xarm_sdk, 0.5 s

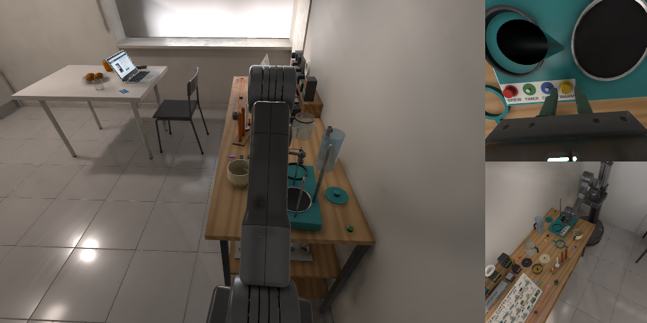R 651 -22 81, 1 0 -100, -100 -3 -1, 31. Base. Camera -83 13 780, 76 12 -64, 15 -99 0
arm.set_servo_cartesian([651.0, -22.1, 81.1, -179.5, -0.1, -88.5])
arm.set_gripper_position(236)
base.move(0.0, 0.0, 0.0)

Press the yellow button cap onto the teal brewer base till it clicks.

arm.set_servo_cartesian([650.8, -22.3, 84.4, -179.6, -0.1, -88.5])
arm.set_gripper_position(0)
